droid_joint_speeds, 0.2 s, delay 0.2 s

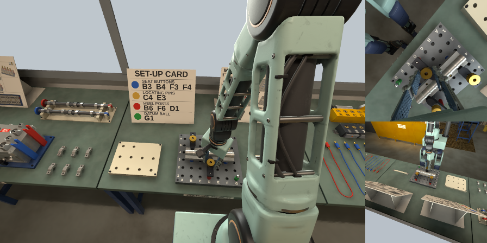R joints -6 31 1 139 -3 10 -137, 338 38 104, 1 0 -100, 54 84 1, 40. Torso joints 456. Base. Camera -4 139 787, 63 4 -77, 6 -100 0

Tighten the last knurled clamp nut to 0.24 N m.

[0.00, 0.00, 0.00, 0.00, 0.00, 0.00, 0.00, 0.86, 0.000, 0.000, 0.000, 0.00]
